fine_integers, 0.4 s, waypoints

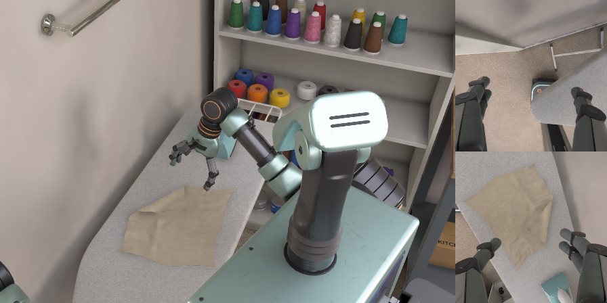R 570 -333 1057, 26 17 -95, 97 0 26, 96, tips 0 -58 146, 12 54 147, -12 54 147. L 545 237 961, 0 0 -100, 0 -100 0, 126, tips 0 75 145, 12 -74 147, -12 -74 147. Camera -115 407 1962, 47 -61 -64, -78 -62 3
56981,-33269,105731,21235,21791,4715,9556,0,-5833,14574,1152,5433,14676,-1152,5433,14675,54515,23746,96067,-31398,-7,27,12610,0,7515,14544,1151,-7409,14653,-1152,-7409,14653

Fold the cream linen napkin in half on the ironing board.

59379,-33735,103117,21209,21754,3054,6900,0,-4702,14580,1152,3623,14682,-1151,3623,14682,54477,23740,96068,-31405,-9,16,12610,0,7515,14544,1151,-7410,14652,-1152,-7410,14652
